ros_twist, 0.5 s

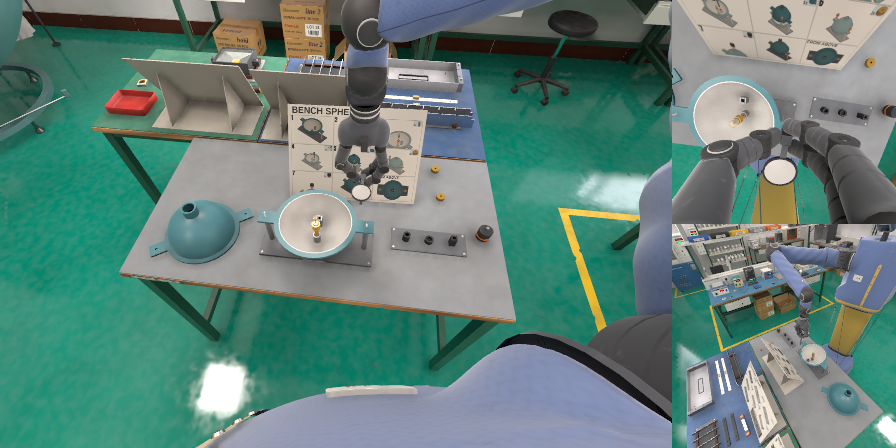R 653 -212 276, -1 -3 -100, -26 -97 3, 2, tips 0 -14 176, 15 7 177, -15 14 179. Head -13 55. Camera 127 -24 870, 55 -13 -82, -23 -97 0

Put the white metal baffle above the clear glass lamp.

twist: {linear: {x: 0.071, y: 0.185, z: -0.065}, angular: {x: -0.02, y: 0.01, z: 0.05}}
gripper: {position: 0.000}
thumb: {thumb_x: 0.000, thumb_y: 0.000, thumb_z: 0.000}
index: {index_x: 0.000, index_y: 0.000, index_z: 0.000}
middle: {middle_x: 0.000, middle_y: 0.000, middle_z: 0.000}
head: {pan: 0.00, tilt: 0.00}
